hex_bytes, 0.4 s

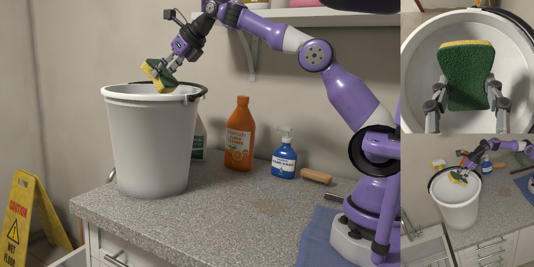R -96 47 794, -60 71 35, 50 0 86, 43. Camera 374, 1 26 97, 100 -4 0

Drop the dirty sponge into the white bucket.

80080080080080080000D
